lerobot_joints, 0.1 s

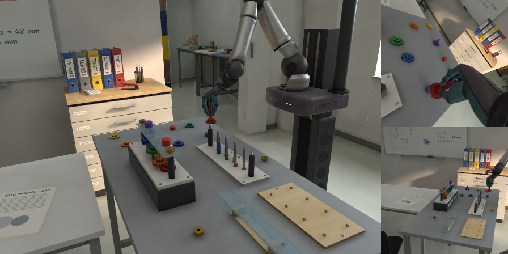R joints 52 33 50 131 81 -49 -50, 422 -131 118, 0 -1 -100, 55 -83 0, 6, tips 15 36 124, 21 58 125, 3 57 125, -13 54 122, -28 56 109. Torso joints 753. Base. Camera 1060 1052 532, -39 -86 -34, -91 42 -4
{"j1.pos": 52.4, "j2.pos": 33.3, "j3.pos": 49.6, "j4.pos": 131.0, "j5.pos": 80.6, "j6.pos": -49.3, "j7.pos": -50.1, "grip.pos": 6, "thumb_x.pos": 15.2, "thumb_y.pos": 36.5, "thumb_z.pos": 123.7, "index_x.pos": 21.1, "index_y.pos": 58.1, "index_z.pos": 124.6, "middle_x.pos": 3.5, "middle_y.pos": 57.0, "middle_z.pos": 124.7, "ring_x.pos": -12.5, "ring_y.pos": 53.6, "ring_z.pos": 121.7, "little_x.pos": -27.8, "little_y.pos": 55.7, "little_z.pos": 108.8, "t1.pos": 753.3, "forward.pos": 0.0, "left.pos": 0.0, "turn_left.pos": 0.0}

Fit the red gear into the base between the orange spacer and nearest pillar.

{"j1.pos": 51.5, "j2.pos": 31.2, "j3.pos": 53.8, "j4.pos": 133.1, "j5.pos": 78.5, "j6.pos": -46.2, "j7.pos": -53.8, "grip.pos": 0, "thumb_x.pos": 15.1, "thumb_y.pos": 39.8, "thumb_z.pos": 122.5, "index_x.pos": 21.0, "index_y.pos": 55.8, "index_z.pos": 123.8, "middle_x.pos": 3.7, "middle_y.pos": 54.9, "middle_z.pos": 123.8, "ring_x.pos": -12.6, "ring_y.pos": 53.6, "ring_z.pos": 121.7, "little_x.pos": -27.8, "little_y.pos": 55.7, "little_z.pos": 108.8, "t1.pos": 754.4, "forward.pos": 0.1, "left.pos": -0.1, "turn_left.pos": 0.0}
